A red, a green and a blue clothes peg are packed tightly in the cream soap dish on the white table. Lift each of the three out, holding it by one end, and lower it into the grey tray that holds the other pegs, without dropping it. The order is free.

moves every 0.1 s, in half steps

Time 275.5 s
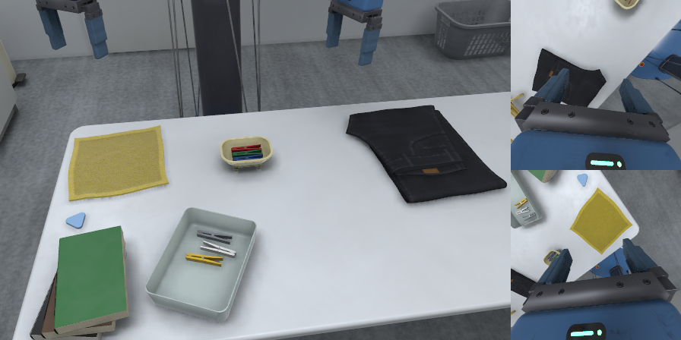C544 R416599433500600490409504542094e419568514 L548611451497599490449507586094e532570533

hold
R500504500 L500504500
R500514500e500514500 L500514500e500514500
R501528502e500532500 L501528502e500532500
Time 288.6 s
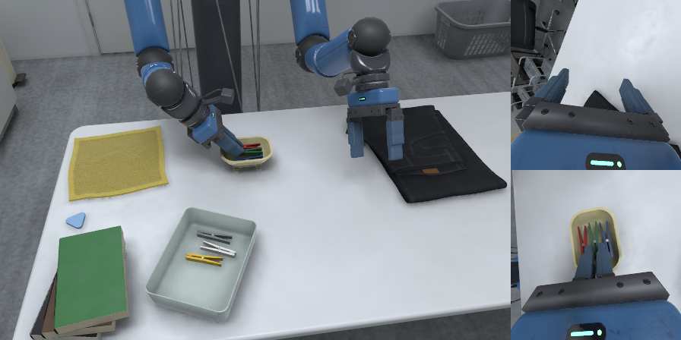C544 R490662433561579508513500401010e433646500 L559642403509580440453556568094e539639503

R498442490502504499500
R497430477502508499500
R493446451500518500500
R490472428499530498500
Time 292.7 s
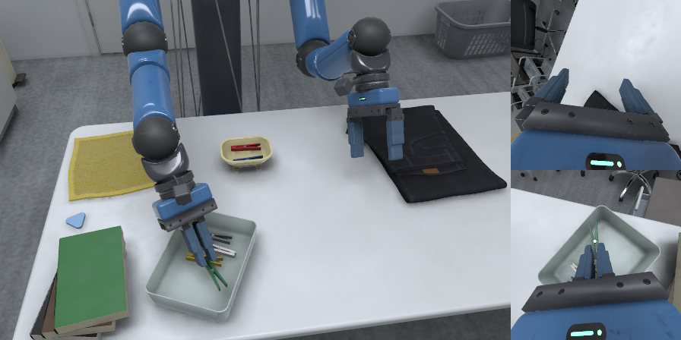C544 R478660354535577447417499445010e439612463 L559642403509580440453556568094e540642501

R498548501
R500544500
R501532502
R501522502
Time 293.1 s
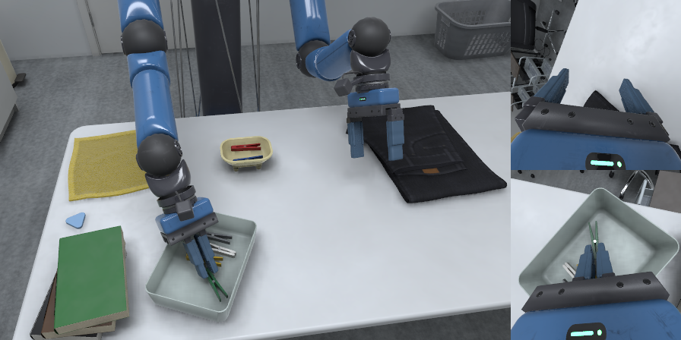C544 R478669354535577447417500445010e439610462 L559642403509580441453556568094e540642501

R500510500
hold
hold
R498502501500500500510
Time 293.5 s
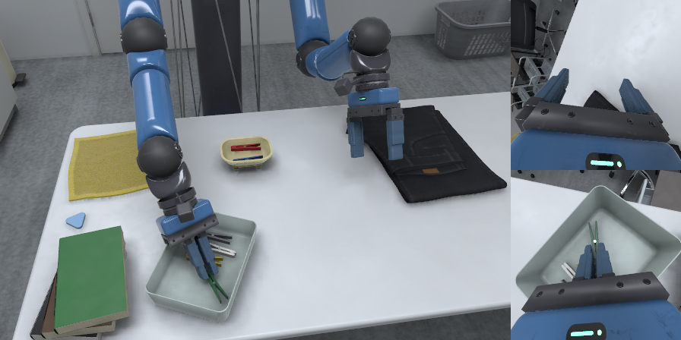C544 R478670354535577447417499445010e439609462 L559642403509580440453556568094e540642501

R498502501500500500506
hold
hold
hold
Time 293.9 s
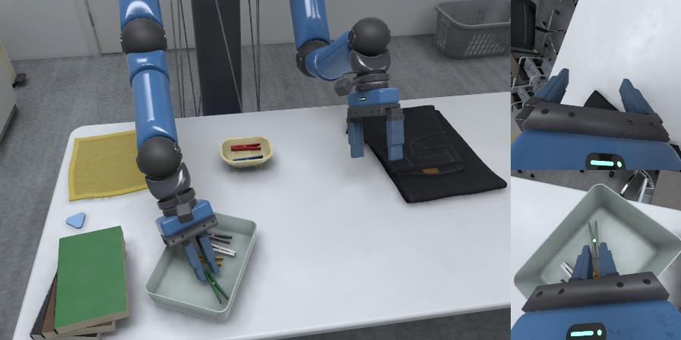C544 R477670354535577447417500445016e439609462 L559642403509580441453556568094e540642501

hold
hold
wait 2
R500498500
R500492500
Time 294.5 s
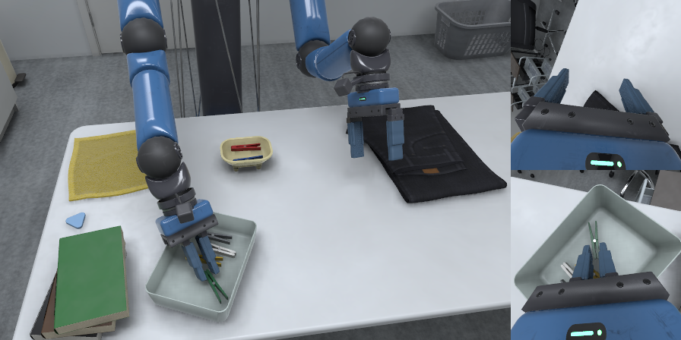C544 R477670354535577447417499445016e439609462 L559642403509580440453556568094e540642501

R500484500e501492502 Le499494507
R501480502e501480502 Le497486510
R501480502e500480500 Le497486510
R501490502e500490500
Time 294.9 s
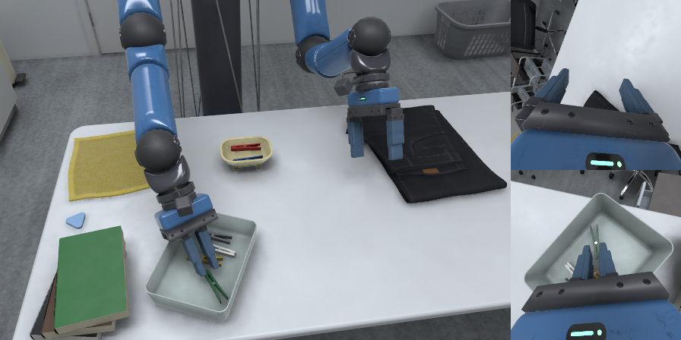C544 R478666354535577447417499445016e439606462 L559642403509580441453556568094e539639502

Re500498500
hold
hold
hold
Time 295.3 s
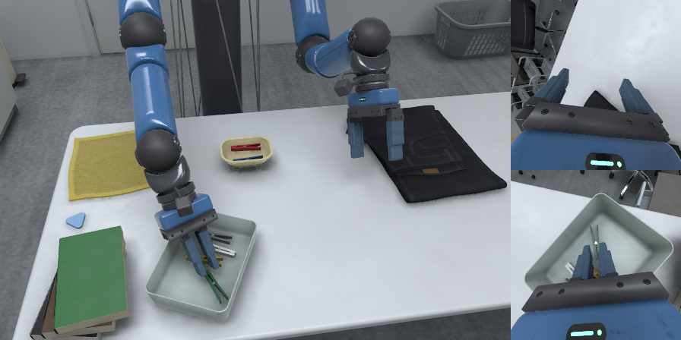C544 R478666354535577447417499445016e439606462 L559642403509580441453556568094e539639503

R498482501
R499462503500500500523
R502442510500496500500
R504434524500490500500
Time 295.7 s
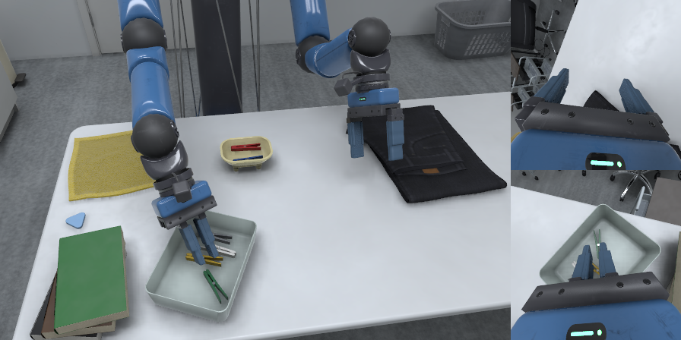C544 R478656356536577447418499443016e439610464 L559642403509580441453556568094e539639503

R505448548500478500500
R507472571500470500500
R509490581500466500500
R509498581502464499500
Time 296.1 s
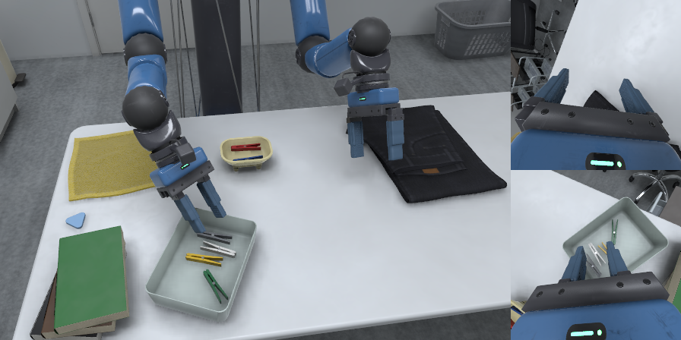C544 R479651371547577457433499426039e436623472 L559642403509580440453556568094e539639503

R509502581502464499500
R509502579501464502500
R509502581501464502500
R509500581502464499500
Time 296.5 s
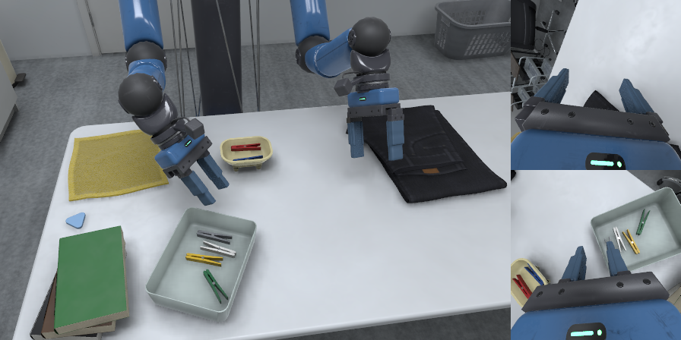C544 R481651389556578471455499411039e433631479 L559642403509580440453556568094e539639503

R509500581502464499500
R507500579502464499500
R507500581503464501500
R509502581501464502500
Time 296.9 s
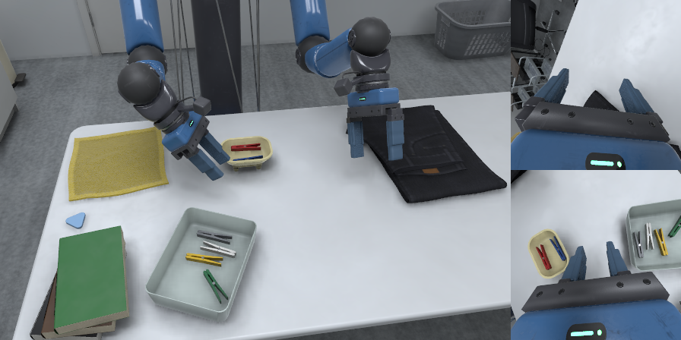C544 R482651405561578485477499403039e432637485 L559642403509580440453556568094e539639503

R509502581500464500500
R508504583502464499500
R511512584502466499500
R513518579502470499500
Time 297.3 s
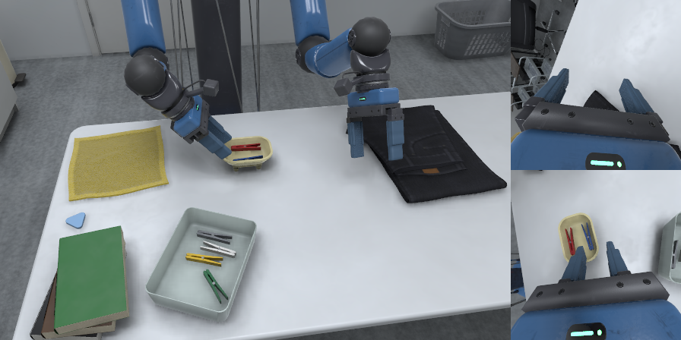C544 R484652425562578503506499400039e432642492 L559642403509580440453556568094e539639503

R512524560501480502500
R510526539501490502500
R508520520502496499500
R507510506
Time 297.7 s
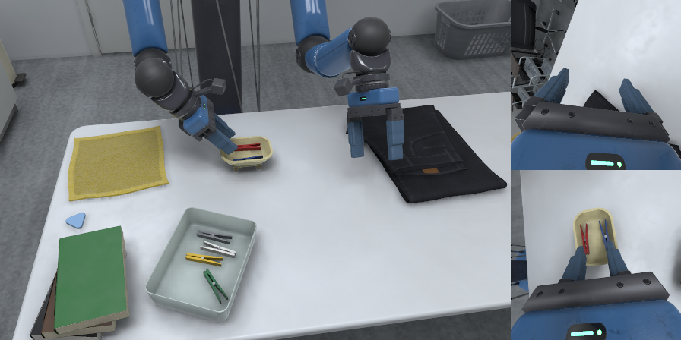C544 R486657433562578508513500401039e432646498 L559642403509580440453556568094e539639503

hold
R502500499
hold
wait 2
R507504501500498500500
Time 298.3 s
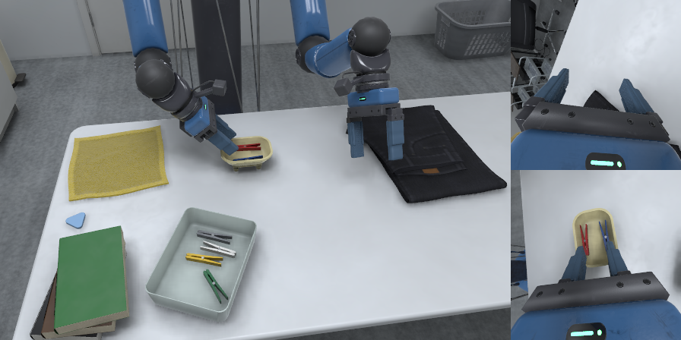C544 R487657432562578508513500401039e432646498 L559642403509580440453556568094e539639503

R514510503
R516518502
R512526504
R507524501
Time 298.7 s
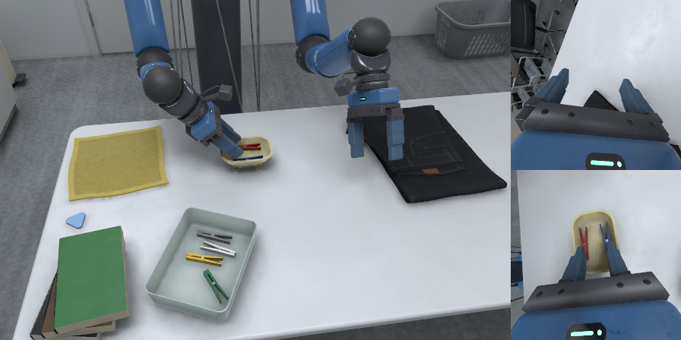C544 R490661433562578508514500401039e433646499 L559642403509580440453556568094e539639503

R503516501
R500510500
hold
hold
